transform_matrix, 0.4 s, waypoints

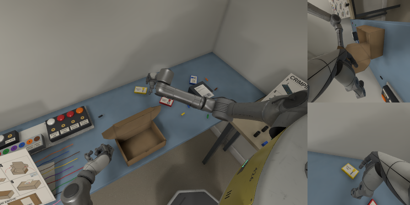R 751 -286 108, 20 22 -95, 79 -62 2, 47, tips 12 8 133, 16 94 135, 7 47 80, -11 44 71. L 621 185 161, 86 -32 -39, 35 94 0, 30, tips 14 -19 122, 17 -82 124, 6 -47 81, -11 -43 71. Base. Camera 224 261 927, 40 -46 -79, -74 -67 2
right matrix: 0.583 0.787 0.202 0.751 0.754 -0.617 0.224 -0.286 0.301 0.022 -0.953 0.108; gripper: 0.047; thumb: 0.012 0.008 0.133; index: 0.016 0.094 0.135; middle: 0.007 0.047 0.080; ring: -0.011 0.044 0.071
left matrix: -0.368 0.348 0.862 0.621 0.136 0.938 -0.320 0.185 -0.920 -0.001 -0.393 0.161; gripper: 0.030; thumb: 0.014 -0.019 0.122; index: 0.017 -0.082 0.124; middle: 0.006 -0.047 0.081; ring: -0.011 -0.043 0.071
base: 0.000 0.000 0.000

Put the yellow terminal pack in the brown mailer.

right matrix: 0.744 0.601 0.292 0.826 0.561 -0.800 0.214 -0.295 0.362 0.005 -0.932 0.067; thumb: 0.011 0.008 0.133; index: 0.016 0.095 0.135; middle: 0.007 0.048 0.079
left matrix: -0.369 0.348 0.862 0.621 0.136 0.937 -0.321 0.185 -0.920 -0.001 -0.393 0.160; thumb: 0.015 -0.019 0.122; ring: -0.011 -0.043 0.070
